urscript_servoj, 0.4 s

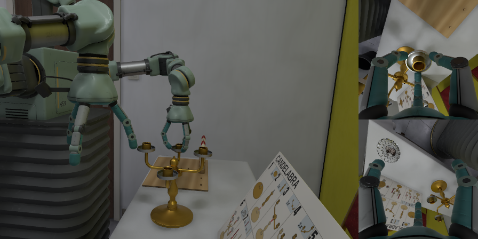R joints 101 72 -79 133 -119 130 106, 329 -329 309, 0 0 -100, 0 100 0, 142, tips 0 -82 147, 71 41 147, -71 41 147. L joints 101 26 -105 106 -110 92 113, 467 85 205, 0 -1 -100, 47 88 0, 53, tips 0 34 146, 29 -16 146, -30 -18 146. Torso joints 364. Base. Camera 551 -845 464, -9 98 -17, 99 10 4
servoj([1.7686, 1.2540, -1.3751, 2.3135, -2.0830, 2.2718, 1.8515]) # right
rq_move(0) # right
set_thumb([0.000, -0.082, 0.147]) # right
set_index([0.071, 0.041, 0.147]) # right
set_middle([-0.071, 0.041, 0.147]) # right
servoj([1.7715, 0.4451, -1.8360, 1.8467, -1.9247, 1.6053, 1.9699]) # left
rq_move(161) # left
set_thumb([0.000, 0.034, 0.146]) # left
set_index([0.029, -0.016, 0.146]) # left
set_middle([-0.030, -0.018, 0.146]) # left
set_torso([0.364])
set_base([0.000, 0.000, 0.0000])

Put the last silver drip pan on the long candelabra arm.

servoj([1.7687, 1.2533, -1.3750, 2.3140, -2.0830, 2.2721, 1.8525]) # right
servoj([1.7664, 0.4481, -1.8366, 1.8481, -1.9288, 1.6004, 1.9712]) # left
rq_move(187) # left
set_thumb([0.000, 0.027, 0.144]) # left
set_index([0.022, -0.012, 0.144]) # left
set_middle([-0.022, -0.011, 0.144]) # left
set_base([0.000, 0.000, -0.0003])
